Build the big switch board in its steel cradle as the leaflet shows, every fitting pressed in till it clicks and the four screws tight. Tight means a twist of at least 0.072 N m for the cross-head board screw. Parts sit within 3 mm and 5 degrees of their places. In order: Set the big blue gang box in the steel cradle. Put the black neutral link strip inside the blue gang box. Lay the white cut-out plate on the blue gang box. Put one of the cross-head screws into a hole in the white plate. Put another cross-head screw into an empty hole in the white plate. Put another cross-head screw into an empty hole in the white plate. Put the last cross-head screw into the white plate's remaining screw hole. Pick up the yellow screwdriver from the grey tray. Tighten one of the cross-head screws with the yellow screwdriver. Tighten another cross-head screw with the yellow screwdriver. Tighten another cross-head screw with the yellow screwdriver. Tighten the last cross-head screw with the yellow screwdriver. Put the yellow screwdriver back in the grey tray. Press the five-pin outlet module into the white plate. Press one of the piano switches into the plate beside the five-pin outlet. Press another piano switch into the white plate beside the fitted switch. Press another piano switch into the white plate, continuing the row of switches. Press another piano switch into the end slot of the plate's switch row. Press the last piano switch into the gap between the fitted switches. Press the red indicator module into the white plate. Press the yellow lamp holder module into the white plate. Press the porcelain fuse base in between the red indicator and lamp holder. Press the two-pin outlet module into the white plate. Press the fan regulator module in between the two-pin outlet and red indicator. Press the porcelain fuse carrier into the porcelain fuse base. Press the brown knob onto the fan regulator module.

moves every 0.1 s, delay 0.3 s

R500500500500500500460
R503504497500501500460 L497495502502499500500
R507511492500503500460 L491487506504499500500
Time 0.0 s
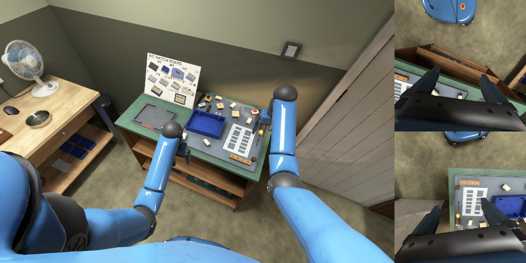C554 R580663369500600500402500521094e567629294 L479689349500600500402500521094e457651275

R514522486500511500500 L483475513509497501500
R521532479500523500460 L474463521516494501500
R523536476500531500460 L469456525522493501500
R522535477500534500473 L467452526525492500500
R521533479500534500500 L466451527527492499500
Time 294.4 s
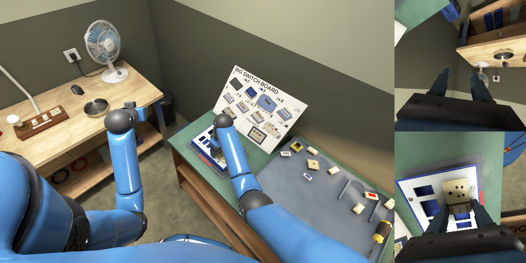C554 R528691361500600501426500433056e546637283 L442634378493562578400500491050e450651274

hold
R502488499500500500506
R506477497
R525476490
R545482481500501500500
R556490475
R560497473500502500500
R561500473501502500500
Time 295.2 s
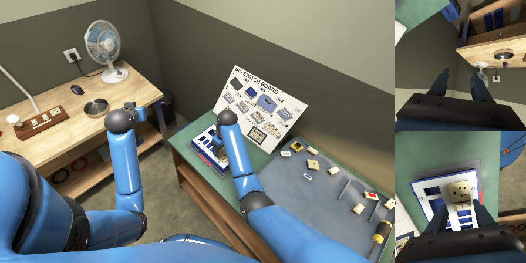C554 R533684359500600501426501433062e548639281 L442634378493562578400500491050e451651273

R561500474502502499500
R561500474
R562501473501502498500
R562501473501502498500
R562500473500502499500
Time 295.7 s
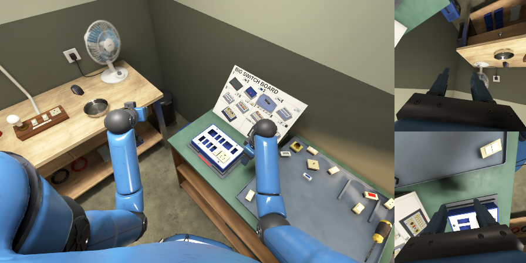C554 R565681345499600503424502436062e560646267 L442634378493562578400500491050e450651273

R562500473500502499500
R562501473499502498500
R561500473499502498500
R561500473499502499500
R562500473498502500500
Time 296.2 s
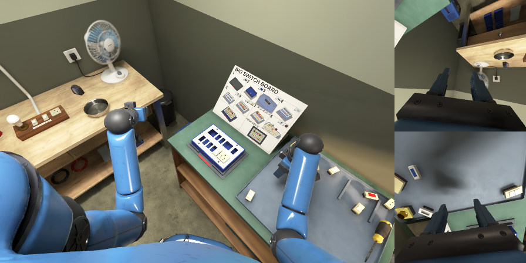C554 R598681330501600505421504438062e568649258 L442634378493562578400500491050e450651274

R562500473498503500500
R562500473498502500500
R561500472497502501500
R561500472
R561500473499502499500
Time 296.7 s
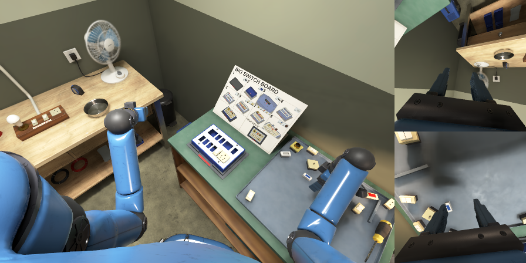C554 R632681315501600503419502442062e580647257 L442634378493562578400500491050e451651273

R558504475
R551509478500501499500
R533516485
R515521493
R505517498
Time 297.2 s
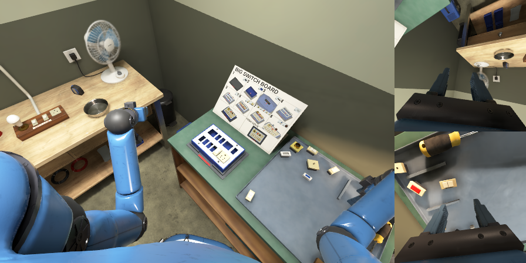C554 R664682301500600500417500444062e598639258 L442634378493562578400500491050e450651273

R502510500
R500505500
R500503500
hold
hold
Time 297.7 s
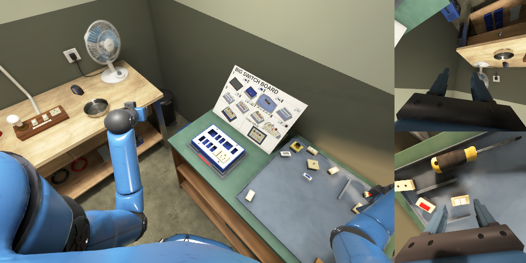C554 R674691296500600500417500444062e604636258 L442634378493562578400500491050e450651273

hold
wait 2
R500505499
R500511499
R500514499
R500514500
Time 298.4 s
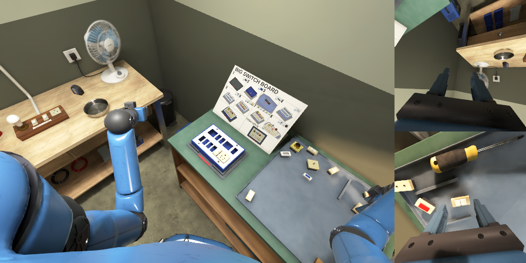C554 R674692296500600500417500444062e604636258 L442634378493562578400500491050e451651273

R500510500
R500506500
hold
hold
R500500500500500500460
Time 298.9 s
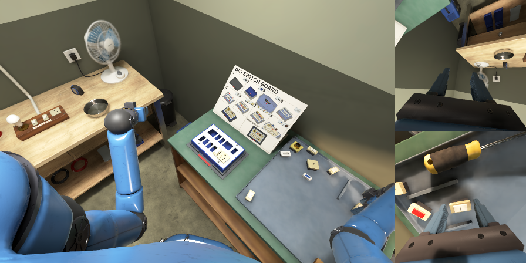C554 R674698296500600500417500444062e603636258 L442634378493562578400500491050e450651273

R500500500500500500460
R500499500500500500460
hold
R499500500500500500460
R500500500500500500460
R500500500500500500490
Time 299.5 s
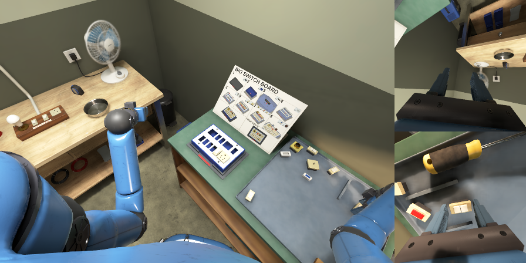C554 R674699296500600500417500444051e604636258 L442634378493562578400500491050e450651273

R500500500500500500490
R500500500500500500490
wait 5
R500489499
R498475500
R492458503
R483450508500499501500
R465463516500499500500
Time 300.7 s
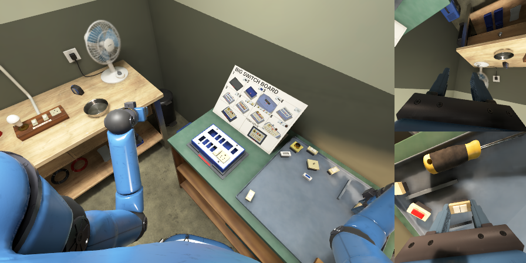C554 R674697296500600500417500444047e603636258 L442634378493562578400500491050e450651273

R449483524500499499500
R441494528501499498500
R440498528503498498500
R440501528504498499500
R440501528503499499500
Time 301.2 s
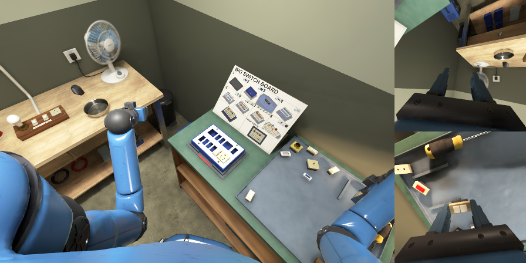C553 R659678303502600501418502443047e595641259 L442634378493562578400500491050e450651274

R439501528502498500500
R439501528502498501500
R439500528502498501500
R439500528501498502500
R439501528501498502500
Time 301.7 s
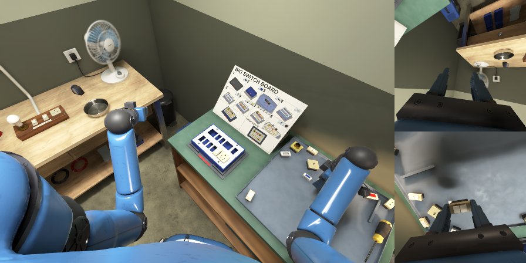C553 R626678319506600506420508441047e577648257 L442634378493562578400500491050e450651274

R439501528501498502500
R439500527500498502500
R439500528500498502500
R439501528499499502500
R439500527498499502500
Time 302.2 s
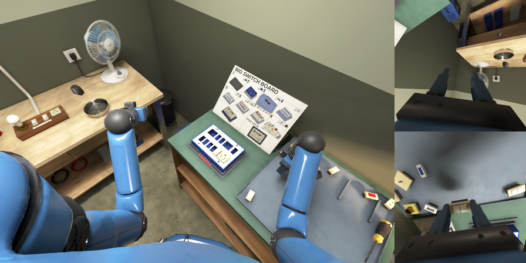C554 R593678334504600508422508438047e567649259 L442634378493562578400500491050e450651273

R439500527497498502500
R439500527496498502500
R439500527496499501500
R440500527497499500500
R443501525
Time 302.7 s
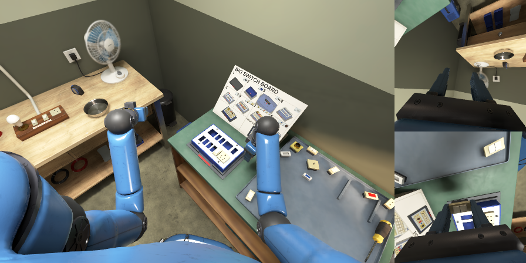C554 R560678349501600505424504435047e558645271 L442634378493562578400500491050e450651273

R448504523500499501500
R463510516500499501500
R479515509
R491514504
R498509501
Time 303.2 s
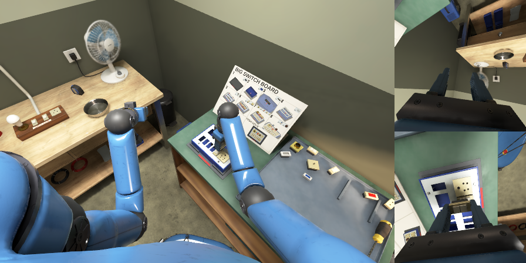C554 R529679363501600500425500434047e545634287 L442634378493562578400500491050e451651273

R500505500
R500503500
hold
hold
hold
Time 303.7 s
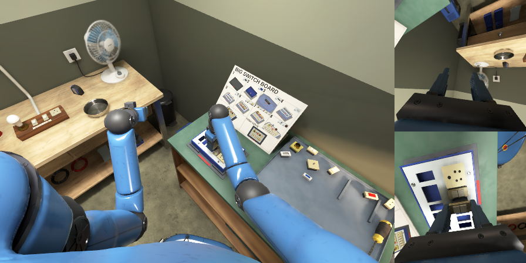C554 R523685366500600500425500433047e543632289 L442634378493562578400500491050e450651273

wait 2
R499503500
R499506500501499500500
R500508500
R500510500
R500512500
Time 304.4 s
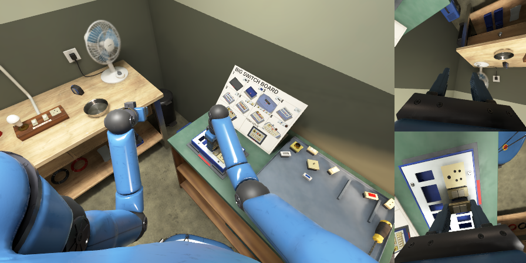C554 R523686366500600500425500433047e543632289 L442634378493562578400500491050e450651273

R500512500
R500512500
R500514499
hold
R500514499
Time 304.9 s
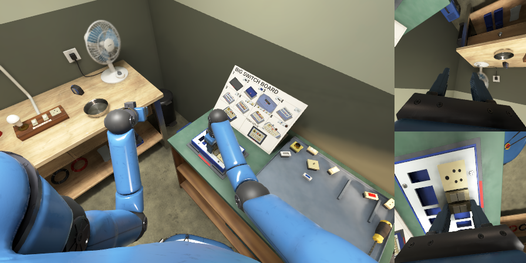C554 R523691366500600501426500433047e543632289 L442634378493562578400500491050e450651274

hold
hold
R500507500
R500501500500500500510
R500500500500500500509
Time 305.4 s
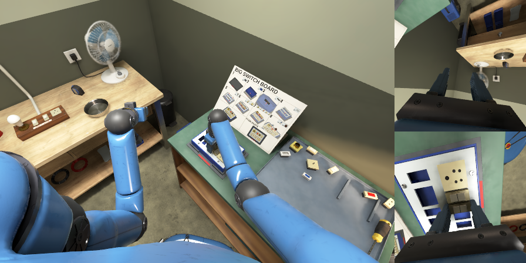C553 R523691367500600501426501433047e543632290 L442634379493562578400500491050e451651274

hold
hold
hold
hold
hold
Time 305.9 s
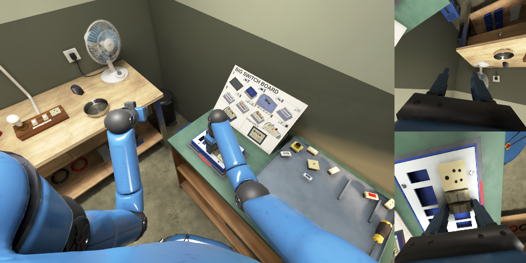C554 R523691366500600501426500433056e543632288 L442634378493562578400500491050e450651273

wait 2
R500489498
R503478495500500500506
R514476479500498500500
R526480462500497500500
R533489451502496501500
R536497448504495501500
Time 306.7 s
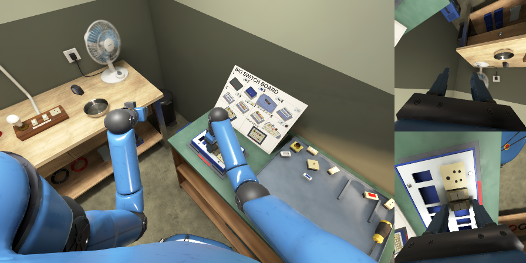C554 R523687365500600501426501433056e543633287 L442634378493562578400500491050e451651273

R537501446505494500500
R536501447504494499500
R536501447503494499500
R536501447501494499500
R533506450498495498500
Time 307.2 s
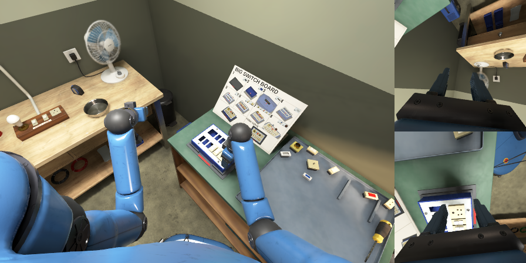C553 R540681340499600507432504427062e553648261 L442634378493562578400500491050e450651274

R528512457496496498500
R518519472494498499500
R508522486493499499500
R503517495495500499500
R501510499497500500500
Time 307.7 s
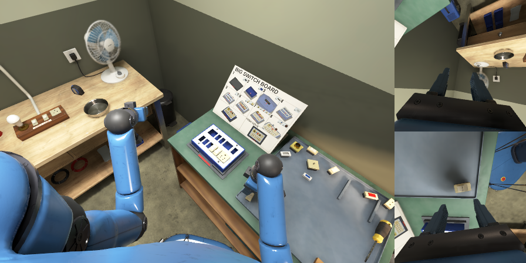C553 R558683313500600508440506421062e557653234 L442634378493562578400500491050e450651274

R500505500
R500502500
hold
R500500500
hold
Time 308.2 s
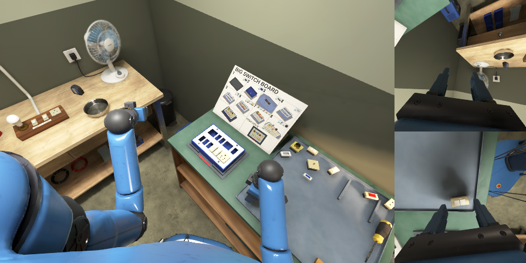C554 R561691309500600500440500420062e557653232 L442634378493562578400500491050e451651273

hold
hold
R500506500
R501512500
R501514500
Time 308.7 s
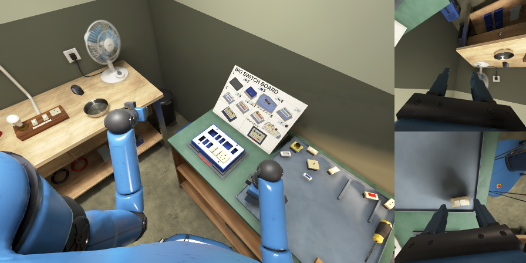C554 R561691310500600500440500420062e557653232 L442634378493562578400500491050e451651273

R500514500
R500510500
R500506500
R500503500
hold
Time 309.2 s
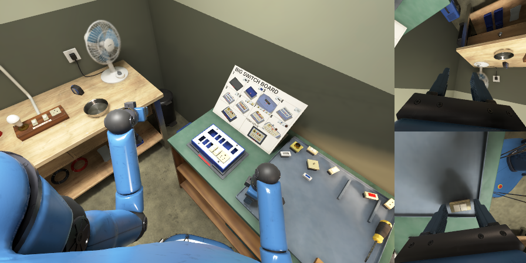C554 R561698310500600500440500420062e557653231 L442634378493562578400500491050e450651273

hold
R500500500500500500460
R500500500500500500460
R500499500500500500460
R500499500500500500460
R500500500500500500460
R500500500500500500490
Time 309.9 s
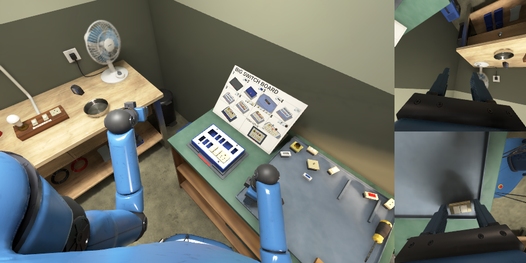C554 R561699310500600500440500420060e557653231 L442634378493562578400500491050e450651273

R500500499500500500490
R500500500500500500490
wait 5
R500489500501500500500
R499475501503500500500
R496460508508501500500
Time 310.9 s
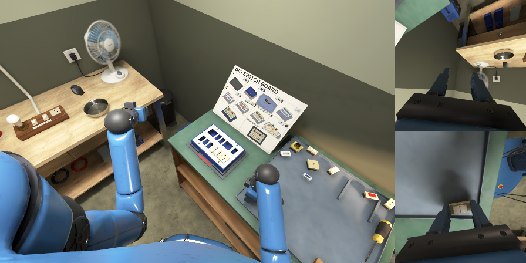C554 R561699310500600500440500420047e557653231 L442634378493562578400500491050e450651273

R490452517511502500500
R479463532508503501500
R469481545503503502500
R464493552499504502500
R463498553498505502500
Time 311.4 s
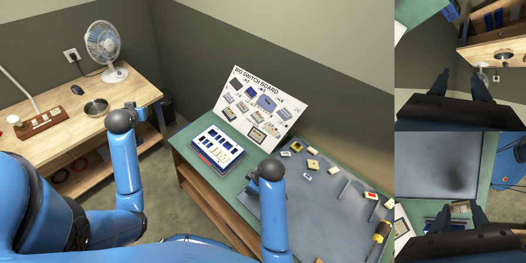C553 R557681316500599513438510422047e557653233 L442634378493562578400500491050e450651274

R463500552496505501500
R463500551494505500500
R463499550493505500500
R464500550494505500500
R467502548496505500500
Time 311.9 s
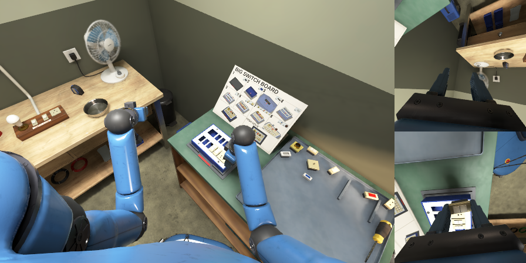C554 R538678343499600508432505427047e553648261 L442634378493562578400500491050e450651273

R470504543499504500500
R479509529
R489514516
R496513506
R500509501
